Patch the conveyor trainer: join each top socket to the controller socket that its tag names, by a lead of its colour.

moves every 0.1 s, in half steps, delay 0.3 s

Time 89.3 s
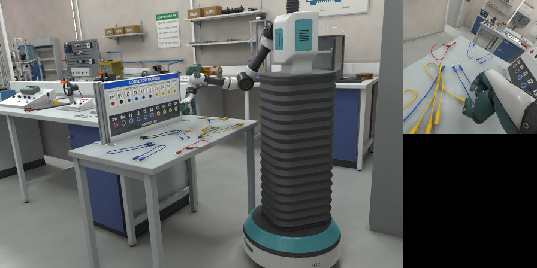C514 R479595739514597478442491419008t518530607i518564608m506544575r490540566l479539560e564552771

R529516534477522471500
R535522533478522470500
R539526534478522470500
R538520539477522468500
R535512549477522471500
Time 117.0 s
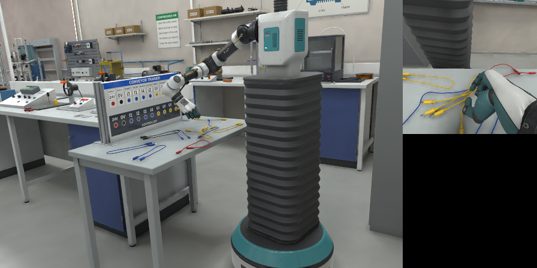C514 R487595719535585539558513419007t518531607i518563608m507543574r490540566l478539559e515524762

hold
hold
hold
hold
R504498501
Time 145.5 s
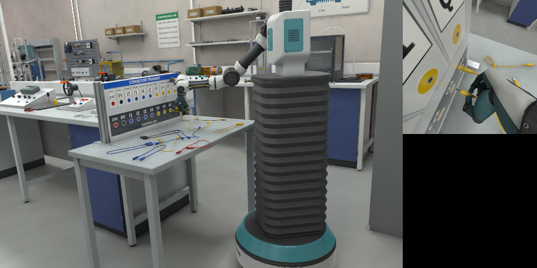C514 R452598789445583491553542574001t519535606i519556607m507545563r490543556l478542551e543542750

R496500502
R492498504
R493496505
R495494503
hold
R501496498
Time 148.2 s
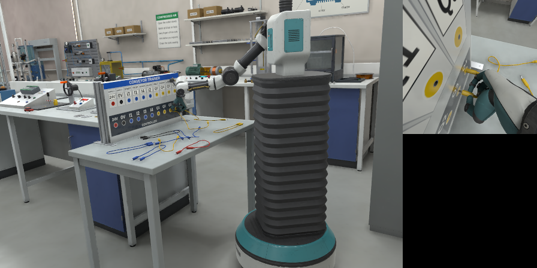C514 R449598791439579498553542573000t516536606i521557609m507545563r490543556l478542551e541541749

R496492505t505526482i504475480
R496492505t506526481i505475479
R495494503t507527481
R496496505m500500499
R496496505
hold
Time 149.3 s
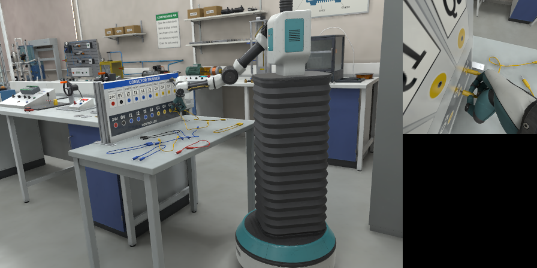C514 R448598792439579498553542574000t515537605i518557609m507545563r490543556l478542551e540540749

hold
hold
hold
hold
hold
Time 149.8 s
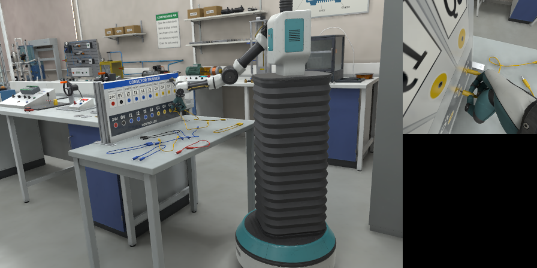C514 R448598792439579498553542574000t515537605i518557609m507545563r490543556l478542551e540540749

R496496505
R493496505
R492496507
R488494508
R486494512
R482494513t507526482i507474478
R480494515
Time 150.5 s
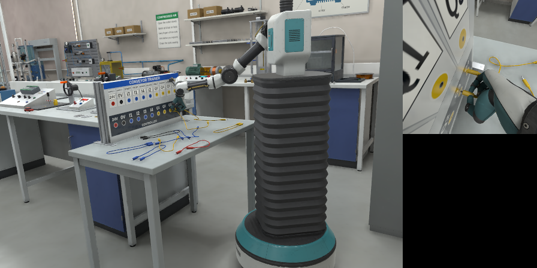C514 R448598792439579498553542574000t515537605i518557609m507545563r490543556l478542551e539539749

R480492515
R479492516
hold
R480494515
hold
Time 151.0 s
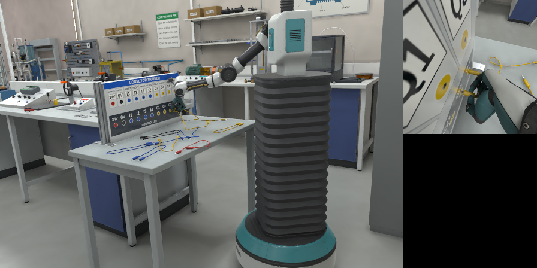C514 R447597792440580498554542573000t514537605i518557609m507545562r490543556l478542551e537537749

hold
R486494512500498503500t506520488i505479485
R491494508t502507497i502492496
R497494503t500499500i500501500
R503494500t500496501i500503500
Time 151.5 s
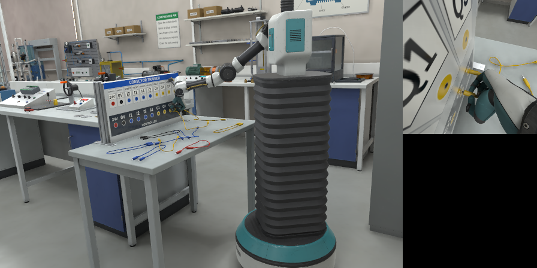C514 R447597793440580499554542573000t513537604i518557609m507545562r490543556l478542551e536536748

R508496493t500496500i499504500
R516500487
R521500484t500500499
R522500482t500501500i500502500
R516498487m500500501
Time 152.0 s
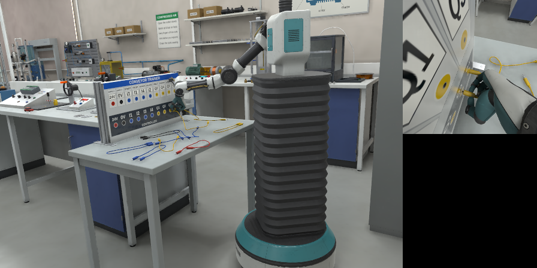C514 R447597792439579499554542573004t513534605i518559609m507545562r490543556l478542551e539539749

R508498491t502500501i500502499m500499505r500500503l500500503
Rt503499501i500501499m500499506r500499504l501498505
Rt504499501i500500499m500500506r500498507l501497504
Rt503499501m500500506r500499504l501498504
Rt502504501i501495500m499499506r500498506l500499504
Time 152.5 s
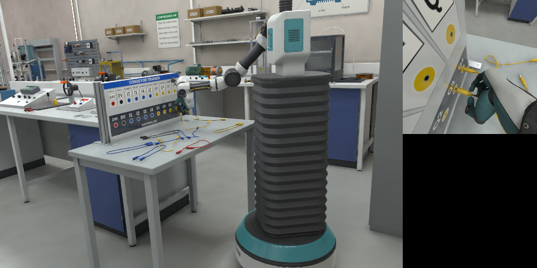C514 R451598789439579499553542573004t514534605i518562608m507544565r490543558l478542553e544544748

R503498497r500499504
R501498496i500495500
Ri500495500
R500496497i500495500
Rt500496500i500499500
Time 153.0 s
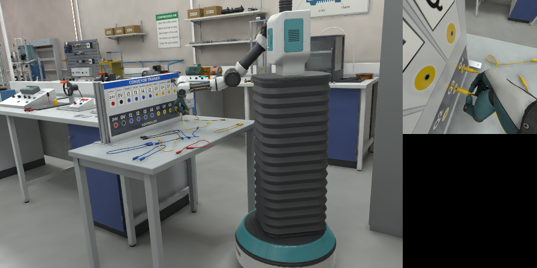C514 R451598789439579499553542573000t518536606i519558608m506543574r490540566l478539559e544544748

R498496499t500502498i501496497m500501499r500500499l501500499
R497494500t501507495i502492494m501500497r500500497l501500497
R494492501t501511494i502489493
R492490504i502490495m500500497r500500497
R488488506t501510495i501489495m500500497r500500497l501501498
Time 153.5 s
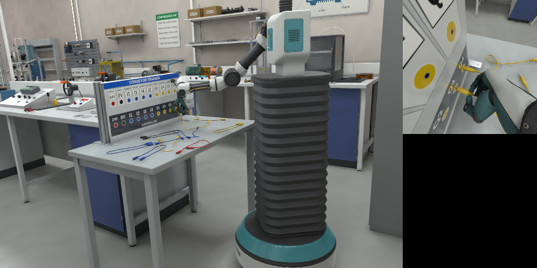C514 R450599789439579499553542573000t518536606i519555607m506543573r490540566l479539559e543543748

R481484508t501512494i499489495m500500497l501501498
R480484509t502514493i500488494m500500497r500500497l501501498
R478486511t503514492i503487492m500500497r500500497l500500498
Rm500500497l500500498
Ri503487493m500500497r500501497l500500498
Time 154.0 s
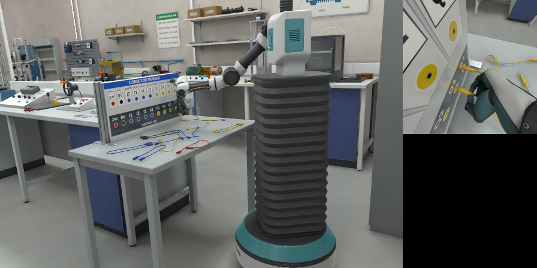C514 R450599789439580499554542573000t516539604i519553606m507543568r490540561l479540555e542542748

Rt503512493l500501498
Rm500501498
hold
R481482511i503487493r500501499l500501499
R480482509
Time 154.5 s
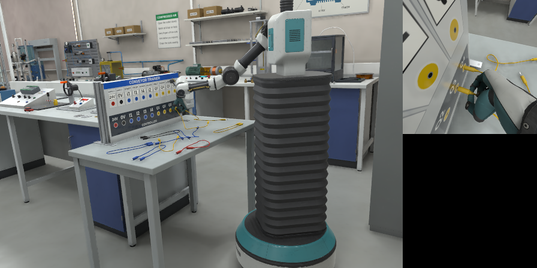C514 R449599789439580499554542573000t516541604i519552605m507544564r490541557l479541552e541541747

R481482508t504513492i503486492r499501499
R480480509
R478478511
R484480507t505514491i503485490r500501500
R487482507t505515491m500500501
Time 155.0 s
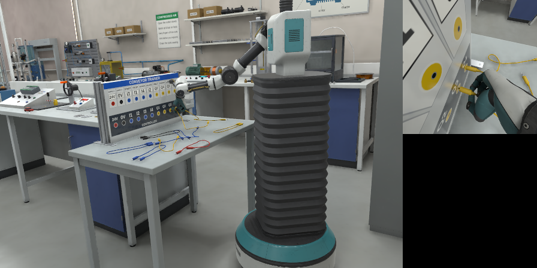C514 R448600790439579498553542573000t514542605i519551606m507545563r490542556l478542551e540540748

R488484508
R490484510t505516490i503485489
R490482510
R490480510i503484488
hold
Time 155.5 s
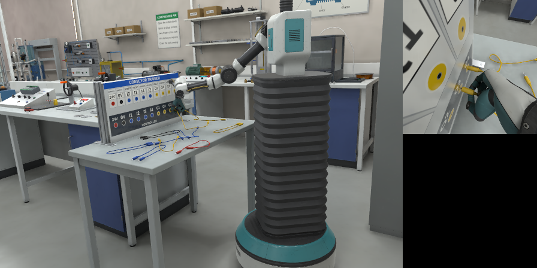C514 R447600791439579499553543573000t515542606i520550607m506546562r490543556l478542551e538538747

R489482507
Rt506516489
Rt506517489
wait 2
R492482504t505514490i503486489l500500501
R495482503t504505495i501496495m500498504r500499502
R497482500t503494500i499507499m500499507r500498507l501498505
R501482498t503491500i498511500m500498508r500498509l501497508
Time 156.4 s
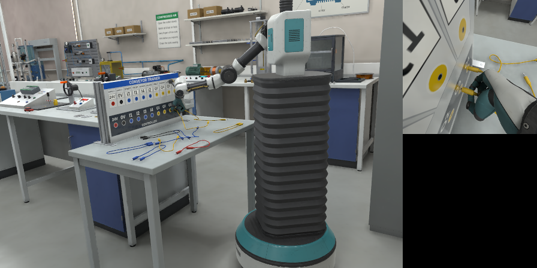C514 R447599791439579498553542573000t515542606i520550608m506546562r490543556l478542551e538538748

R505482497t502491501i498511500m500499508
R513490497t501494500i499506498m500499506r500500504
R518496494t500498500m500500506
R520496491m500500506l500500501
R515494491i500499500m500500503
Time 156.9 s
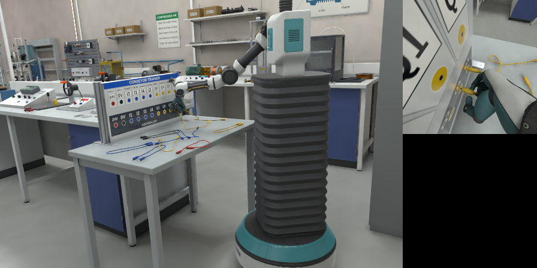C514 R447598790438579499553543573005t517533606i518563609m506544570r490540565l479539559e540540748

R509496495i500498501
Rm500500499
hold
hold
hold
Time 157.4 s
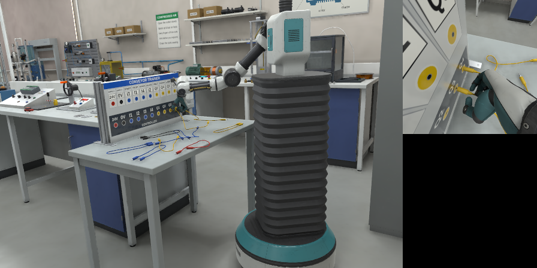C514 R450598789439579498553542574006t517532606i518563608m506543575r490541566l478539560e544544748

hold
R503494500
hold
hold
R501496498
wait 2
Rt500504500i501495500
hold
R503496500i500495500
Rt500502500i500495500
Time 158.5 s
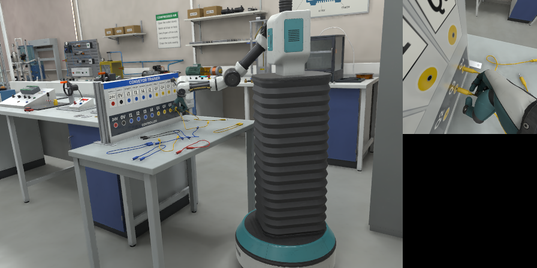C514 R450598790439579499553542573006t517532606i518562608m506543574r490541566l478539560e543543748

Ri500500499
Rt500497500i500499499
Rt501502498i501495497m500500499r500500499l501500499
Rt501507495i502491495m500500497r500500497l501500497
Rt501504497i501494497m500500497
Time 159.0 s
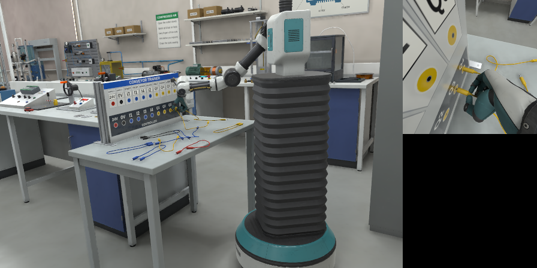C514 R450598790439579499553542573000t517536607i518557609m506543574r490541566l478539560e544543748

Rt500505497i501494497m500500497r500500497l501500497
Rt500506497i501493497m500500497r500500497l501500497
Rm500500497
R498494499t501508496i502492496m500500497r500500497l500500498
R496494499i502491496m500500497r500500497l500501498
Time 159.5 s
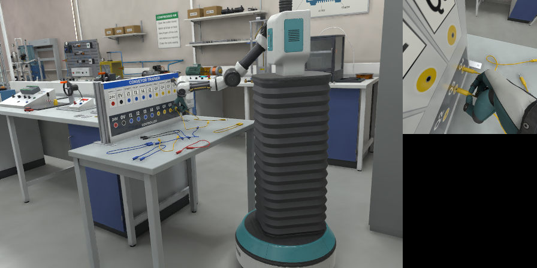C514 R450598790439579499553542573000t518536605i519555607m506543571r490540563l479539557e544543748

R492492501t501509495i502490495m500500497
R487490503t501510495m500500497r500501498
R482488506i500489494m500501498l500501499
R479488506t500512494i497488493r500502499
R479488506t502512494i499487492m500501500l500501500
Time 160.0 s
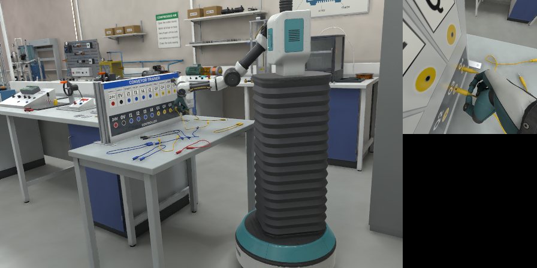C514 R451598790439579499553542573000t519536606i521555608m506544566r490540559l479540553e543543748

R482488503t504512494
R481488505
Rt505513494i503486492
Ri503485491
hold
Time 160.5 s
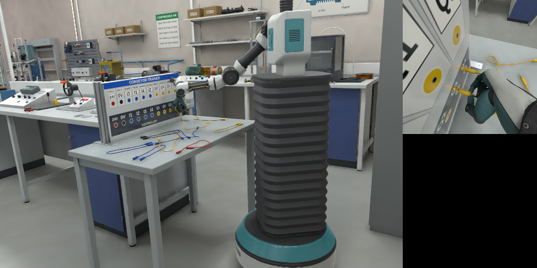C514 R449598790439580499554542573000t514537605i519555608m506545564r490542558l479541552e541541748

Rt505514494i503484490m500500499r499500499l500501499
Ri503484490
R489486501t505509497i502488493m500500502r500500501l500500501
R493488499t504501500i500498497m500500506l501498503
R495488496t504495502i499505499m500501507r500498507l501498506
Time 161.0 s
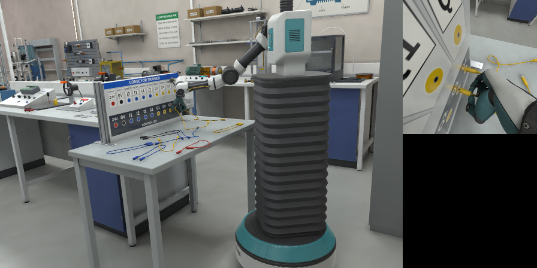C514 R449598790439579499554542573000t514538604i519556608m506545564r490542558l479541552e540540748

R499490494502498501500t504494503i499505500m500500506r500499504l500499503
R506494492t504493503i499504500m500499504
R515502491t501497501m500499503r500500502l500500502
R515504491l500500502
Rt499501500i500499500
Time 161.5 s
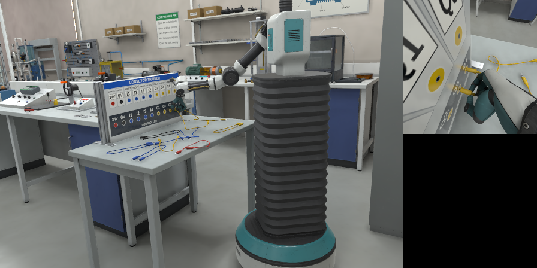C514 R448597790438579499553542573004t517535605i518562608m507545571r490541562l479540557e541541748

Rr500500502l500500501
hold
hold
Rt500504500i501495500l501499501
R503494500
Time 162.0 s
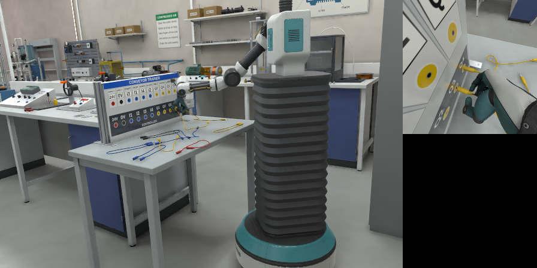C514 R450598789439579499553542574006t517532607i518562608m507544574r490541565l478540558e543543748

Ri500494500
Rt500502500i500494500
Ri500499500
Rt500497499i500499499
Rt501503497i501494496m500500499r500500499l500501499
